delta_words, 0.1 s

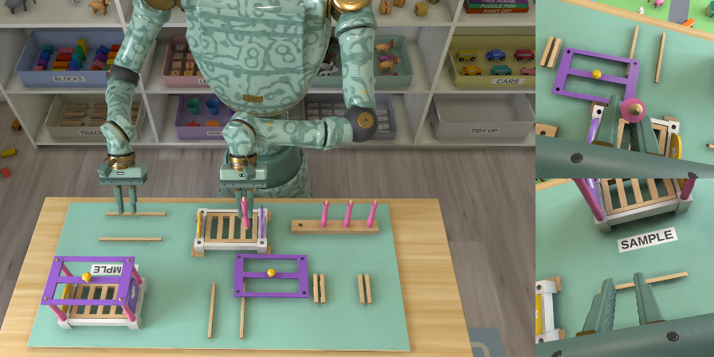R -392 1122 748, 0 82 -58, -100 1 1, 23. L -74 1064 695, 1 83 -56, -100 1 1, 13. Base. Camera 1273, -1 80 60, 100 2 0

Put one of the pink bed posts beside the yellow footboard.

R tipaway 0 L left 53 down 9 near 5 tipaway 0 close 13 B500500500
